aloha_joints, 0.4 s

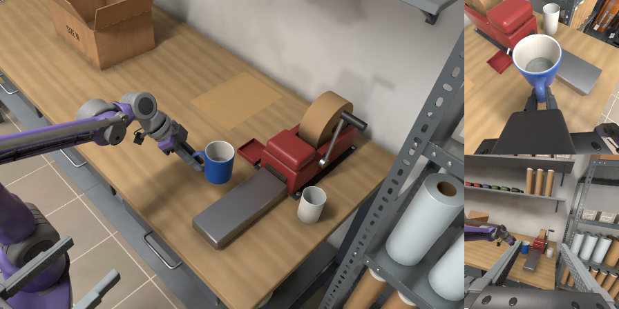R joints 45 -48 62 91 101 80, 217 -66 437, 55 83 -7, 83 -55 5, 80. L joints 48 -15 106 38 62 -60, 335 404 114, 60 -2 -80, -4 -100 0, 14. Torso joints 279. Camera 388 -335 954, 3 68 -73, 100 1 6
[0.831, -0.262, 1.847, 0.655, 1.090, -1.040, 0.17, 0.786, -0.841, 1.081, 1.580, 1.769, 1.404, 1.00, 0.279]

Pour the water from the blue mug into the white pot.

[0.526, -0.254, 1.798, 0.435, 0.868, -0.610, 0.00, 0.789, -0.840, 1.082, 1.581, 1.771, 1.405, 1.00, 0.279]
